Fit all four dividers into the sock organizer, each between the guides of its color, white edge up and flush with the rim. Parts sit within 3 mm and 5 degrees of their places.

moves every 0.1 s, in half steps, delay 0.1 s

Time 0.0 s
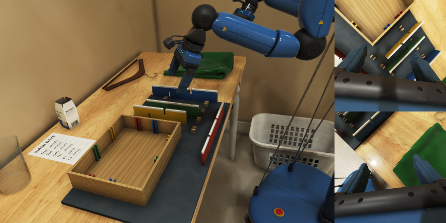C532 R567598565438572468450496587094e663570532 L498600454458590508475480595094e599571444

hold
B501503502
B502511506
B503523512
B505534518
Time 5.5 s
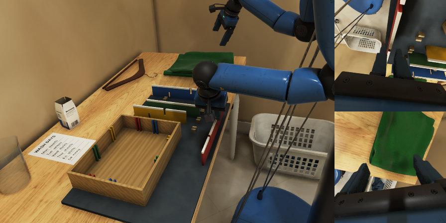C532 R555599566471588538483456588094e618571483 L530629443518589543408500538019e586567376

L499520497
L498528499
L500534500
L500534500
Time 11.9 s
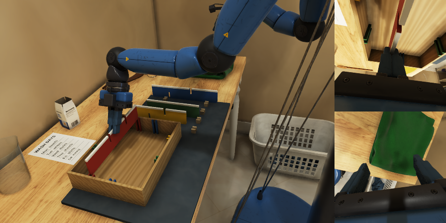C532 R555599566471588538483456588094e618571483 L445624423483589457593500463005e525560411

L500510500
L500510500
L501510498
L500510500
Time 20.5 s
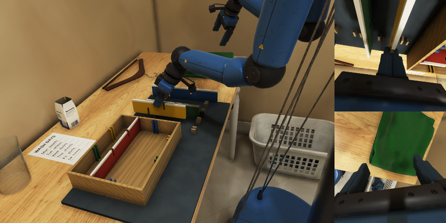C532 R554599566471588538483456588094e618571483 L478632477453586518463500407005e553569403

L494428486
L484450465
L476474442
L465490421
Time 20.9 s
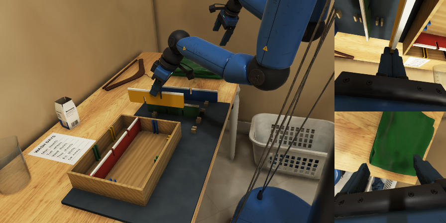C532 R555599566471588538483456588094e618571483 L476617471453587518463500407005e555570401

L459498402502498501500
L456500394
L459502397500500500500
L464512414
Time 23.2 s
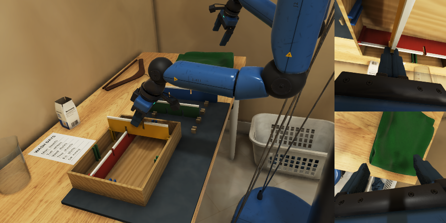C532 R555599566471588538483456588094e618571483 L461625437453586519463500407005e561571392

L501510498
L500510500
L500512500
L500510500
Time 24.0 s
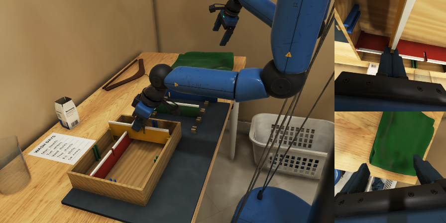C532 R555599566471588538483456588094e618571483 L461630437453586519463500407005e560571392

L500510500
L502510501
L502510501
L501510498
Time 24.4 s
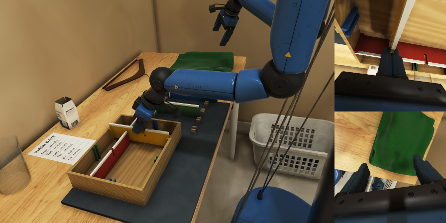C532 R555599566471588538483456588094e618571483 L461633437453586519463500407005e560571392

L500510500
L500512500
L500512500
L500510500
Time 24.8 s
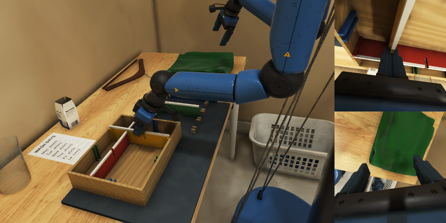C532 R555599566471588538483456588094e618571483 L461636437453586519463500407005e560571392

L501510498
L501510498
L500508500
hold
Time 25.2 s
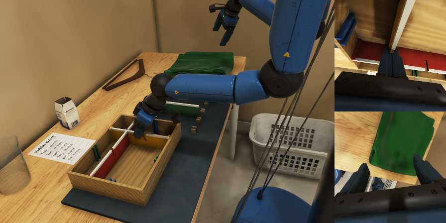C532 R555599566471588538483456588094e618571483 L461637437453586519463500407005e559571392

hold
hold
L500506500500500500514
L500504500
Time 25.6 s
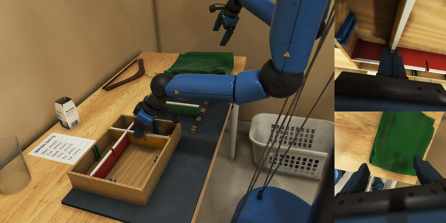C532 R555599566471588538483456588094e618571483 L461637437453586519463500407005e559571392

hold
L500502500
L500496500
L502492501
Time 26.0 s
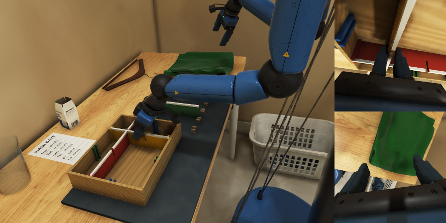C532 R554599566471588538483456588094e618571483 L461638437453586519463500407019e559571392

L502482501
L500470500
L503452504
L506444510
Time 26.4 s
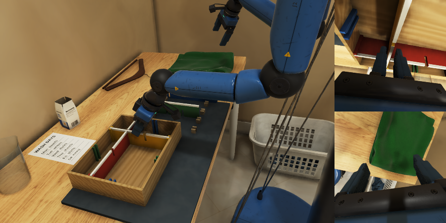C532 R555599566471588538483456588094e618571483 L461633437453586519463500407019e560571392

L517458529501500498500
L528478551504500497500
L540492575507502495500
L549498591511504492500
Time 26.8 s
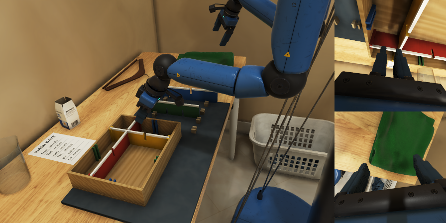C532 R555599566471588538483456588094e618571483 L466625445455587520463502407019e561571392

L554500600514504491500
L556500604516506490500
L556500604514506490500
L557500602512504490500
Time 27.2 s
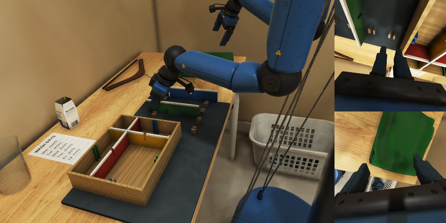C532 R555599566471588538483456588094e618571483 L478625467461587530461514409019e559571394

L557500602511504492500
L556500601508502493500
L556500601
L554500600496500500500
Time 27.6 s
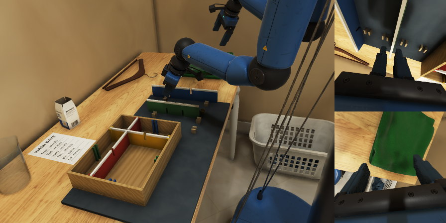C532 R555599566471588538483456588094e618571483 L490625490466587536460522411019e555570401

L552500595485496508500
L547500588478494516500
L540504575480494517500
L532510560485496512500
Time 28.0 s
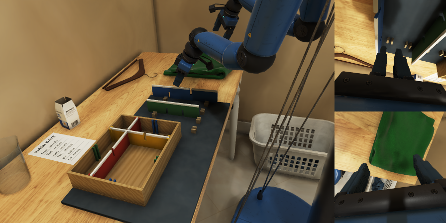C532 R555599566471588538483456588094e618571483 L501626510458588524462508408019e552566418

L521514538490498506500
L511514517496498503500
L504510505
hold
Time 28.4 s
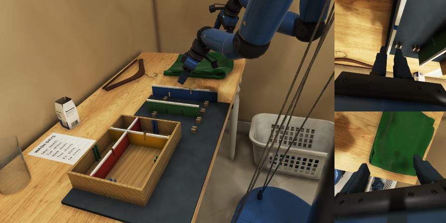C532 R555599566471588538483456588094e618571483 L505629517453587518464500407019e552561431

hold
hold
L500510500
L501520498500502500500
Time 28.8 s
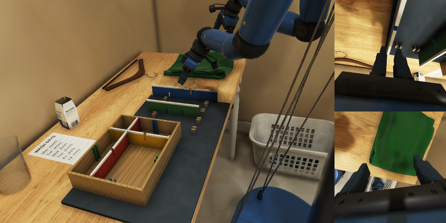C532 R555599566471588538483456588094e618571483 L505629517454587518464500407019e552561431

L501528498
L501534498
L500534500
L500530500
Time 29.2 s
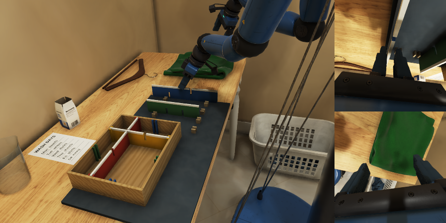C532 R555599566471588538483456588094e618571483 L505636517454587518463500407019e552560432

L500518500
hold
hold
hold
L500498500500500500481
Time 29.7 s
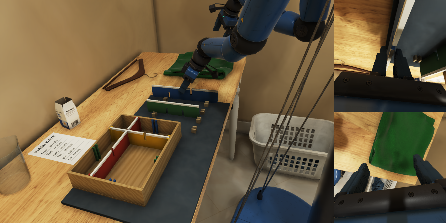C532 R555599566471588538483456588094e618571483 L505639517454587519463500407019e552559434

hold
hold
hold
hold
hold
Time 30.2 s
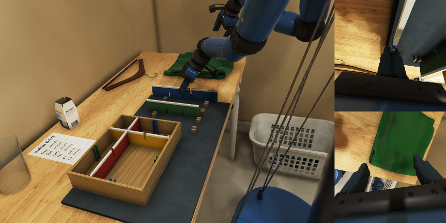C532 R555599566471588538483456588094e618571483 L505639517454587518463500407005e552559434

L500498500
L500484500
L500466500
L501442498
L501422498
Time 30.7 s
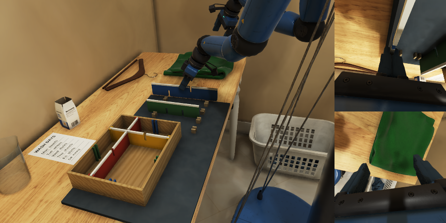C532 R554599566471588538483456588094e618571483 L505635517454587519463500407005e552560433

L497416494500502500500
L491428482500508500500
L482454461500518500500
L471478442500528500500
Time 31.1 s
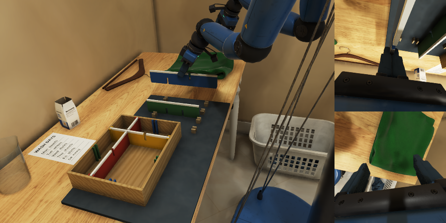C532 R555599566471588538483456588094e618571483 L504619515455587520461501408005e553563427

L461492419500536500500
L455498404500544500500
L453500399499548502500
L454500397499548502500
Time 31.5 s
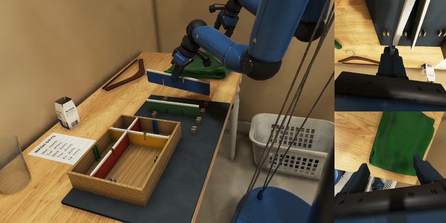C532 R554599566471588538483456588094e618571483 L497616499462587532437501422005e554569409

L456500398500548500500
L455500400500548500500
L455502400499548502500
L454500397499548502500
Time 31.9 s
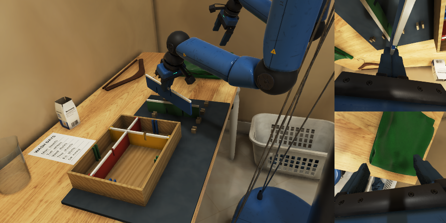C532 R555599566471588538483456588094e618571483 L487616476476587544414502450005e558571395

L455500395499548502500
L455500395499548502500
L456502394500548500500
L456500394498548499500
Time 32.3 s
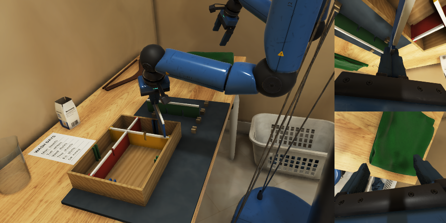C532 R555599566471588538483456588094e618571483 L477616453492586550401501484005e555570394

L455500395497548501500
L456502398497548501500
L463512411498542499500
L472522429498532499500
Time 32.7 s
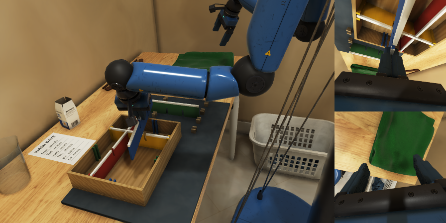C532 R555599566471588538483456588094e618571483 L467616430510586550402500520005e541568393

L483524455497520501500
L491518477497510501500
L497510492
hold
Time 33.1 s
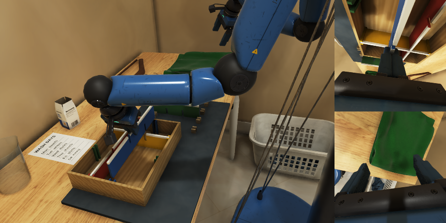C532 R554599566471588538483456588094e618571483 L463621420518586547407501536005e532565391

hold
hold
hold
L500500500500502500500
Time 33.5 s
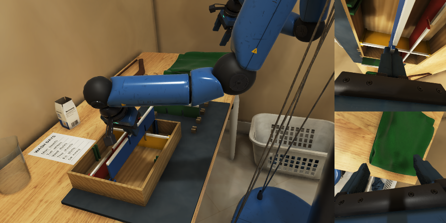C532 R555599566471588538483456588094e618571483 L463621419519587546407501536005e532565391

L499502502
L499504502
L500508500
L500510500
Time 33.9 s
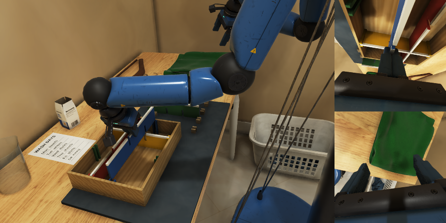C532 R555599566471588538483456588094e618571483 L463622420519587546407501537005e531565391

L500510500
L501510498
L501510498
L500510500
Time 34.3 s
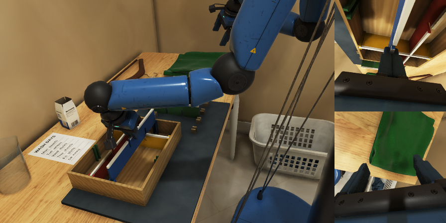C532 R555599566471588538483456588094e618571483 L463624420519587546407501537005e531565391

L500510500
L500510500
L500510500
L500510500
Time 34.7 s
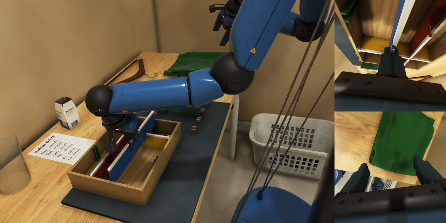C532 R555599566471588538483456588094e618571483 L463627419519587546407501537005e531565391

L500510500
L500510500
L500510500
L500510500
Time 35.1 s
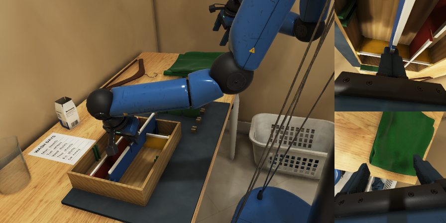C532 R555599566471588538483456588094e618571483 L463630420519587546407501537005e530565391

L500510500
L500510500
L500510500
L500510500
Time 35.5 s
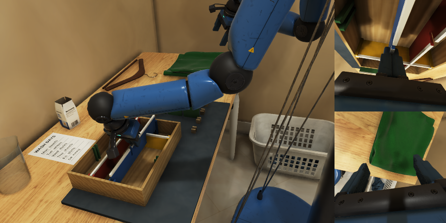C532 R555599566471588538483456588094e618571483 L463632420519587546407501537005e530564391

L500510500
L500510500
L500510500
L500510500
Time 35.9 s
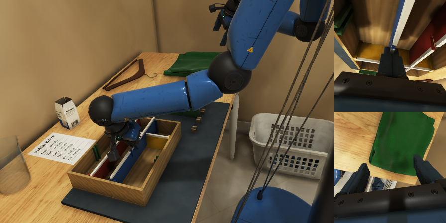C532 R555599566471588538483456588094e618571483 L463635420519587546407501537005e529564391

L500510500
L500510500
L500510500
L500508500
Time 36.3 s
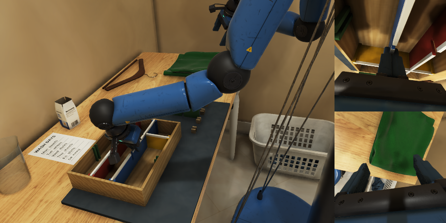C532 R555599566471588538483456588094e618571483 L463637420519587546407501537005e528564391

hold
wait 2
L500504500500500500514
L500502500
hold
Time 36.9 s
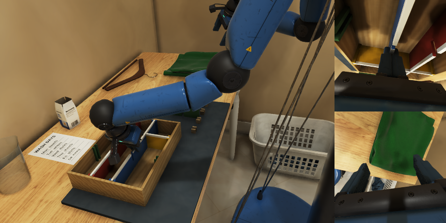C532 R555599566471588538483456588094e618571483 L463637420519587546407501537005e528564391

L500500500
L500496500
L500494500
L502484501
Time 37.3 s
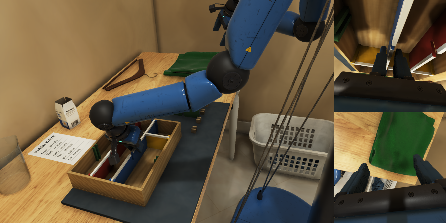C532 R554599566471588538483456588094e618571483 L463637420519587546407501537019e528564391

L502470501
L502452501499502502500
L503444506499504506500
L507460517493510517500
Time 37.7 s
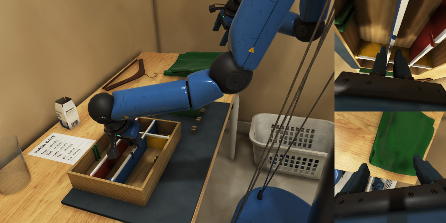C532 R555599566471588538483456588094e618571483 L463633420519587546407500537019e530565391

L511482531487516529500
L514496546480524546500
L515500553475528561500
L517500558474530568500
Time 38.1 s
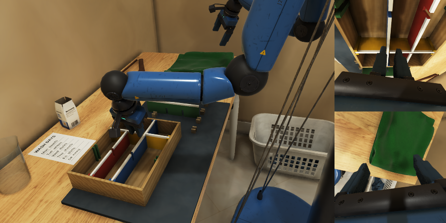C532 R554599566471588538483456588094e618571483 L465626426503593536414484549019e542568393

L519498564477532565500
L522496566484536548500
L526498568489540526500
L527500568491542513500
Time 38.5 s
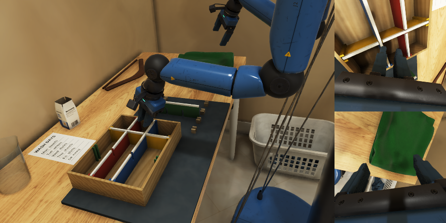C532 R555599566471588538483456588094e618571483 L468625438470592524438462569019e560571392

L529502569491542509500
L531502570492542507500
L534500569492542507500
L535498568492542507500
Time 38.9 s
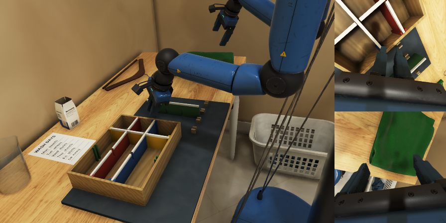C532 R554599566471588538483456588094e618571483 L475625455468591527472463589019e560571393

L535498568491542504500
L536502566482544491500
L539504563471544478500
L537502562464544474500
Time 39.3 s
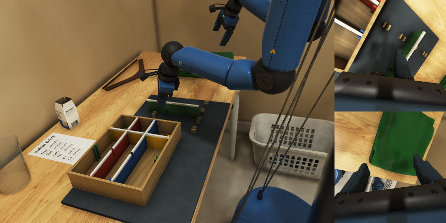C532 R555599566471588538483456588094e618571483 L483626470476593528502472596019e555570398

L536504557463542476500
L530510547469536482500
L524516535478528491500
L516516522488518496500
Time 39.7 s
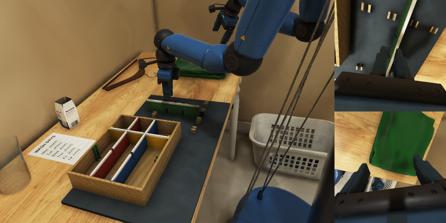C532 R554599566471588538483456588094e618571483 L490627481497600508527493596019e542564416

L508514511495508497500
L503510504498502499500
hold
hold
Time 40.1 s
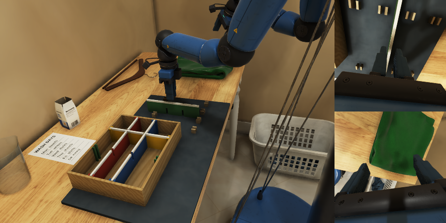C532 R555599566471588538483456588094e618571483 L493630486500600499538500593019e540562422

hold
L500510500
L500522500
L500532500
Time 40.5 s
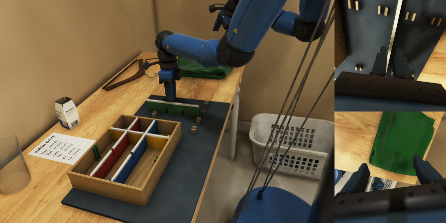C532 R555599566471588538483456588094e618571483 L493632486500600500538500593019e540562422

L500538500502500501500
L500538500
L500532500
L500518500
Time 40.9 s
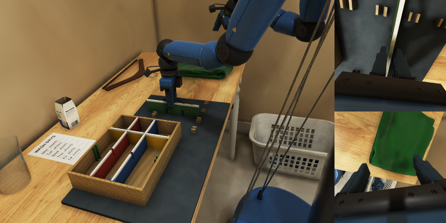C532 R555599566471588538483456588094e618571483 L493639486500600500538500593019e539561423

L500506500
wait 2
L500498500500500500481
hold
L500500500
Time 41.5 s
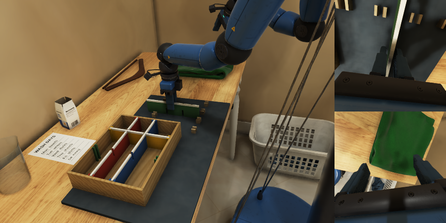C532 R555599566471588538483456588094e618571483 L493642486500600500538500593019e539561424

hold
hold
hold
L500498500
L500484500
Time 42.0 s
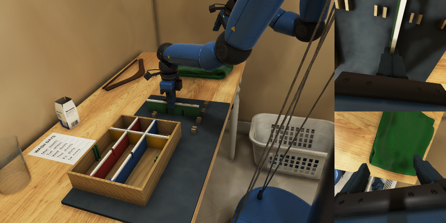C532 R555599566471588538483456588094e618571483 L493642486500600500538500593005e539561424

L500466500
L500440500
L501422498
L500418496498496499500
